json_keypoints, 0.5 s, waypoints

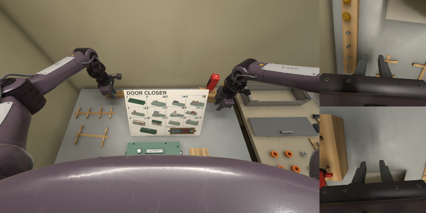R 495 -340 121, 0 0 -100, -100 -1 0, 30. L 578 280 118, 0 -11 -99, -100 -2 0, 25. Base. Head 0 60. Camera 124 -1 768, 49 0 -87, 0 -100 0
{"right": {"points": [495.8, -339.7, 241.1, 520.2, -339.2, 121.0, 470.4, -339.9, 121.2]}, "left": {"points": [578.1, 293.0, 237.3, 555.9, 279.6, 118.1, 600.4, 280.5, 118.0]}, "base": [0.0, 0.0, 0.000], "head": [0.000, 1.049]}

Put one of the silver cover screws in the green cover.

{"right": {"points": [496.7, -339.7, 240.9, 521.2, -339.3, 120.8, 471.3, -339.9, 121.0]}, "left": {"points": [597.4, 276.1, 234.6, 589.3, 249.0, 115.8, 626.0, 274.3, 115.9]}, "head": [0.000, 1.047]}
